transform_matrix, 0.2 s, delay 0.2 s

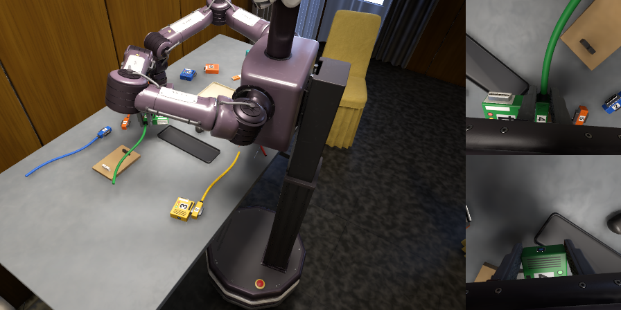R 491 -26 97, -5 11 -99, -90 -43 0, 59. L 504 70 111, 2 -4 -100, 90 43 0, 18. Base. Camera -98 860 930, 21 -67 -71, -94 -35 6
right matrix: 0.431 -0.901 -0.055 0.491 -0.894 -0.434 0.109 -0.026 -0.122 0.002 -0.993 0.097; gripper: 0.059
left matrix: -0.433 0.901 0.018 0.504 0.900 0.433 -0.043 0.070 -0.047 -0.002 -0.999 0.111; gripper: 0.018
base: 0.000 0.000 0.000

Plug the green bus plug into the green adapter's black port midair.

right matrix: 0.418 -0.908 -0.032 0.496 -0.898 -0.419 0.139 -0.015 -0.139 -0.029 -0.990 0.101; gripper: 0.049
left matrix: -0.375 0.927 -0.009 0.494 0.925 0.373 -0.075 0.056 -0.066 -0.036 -0.997 0.111; gripper: 0.000
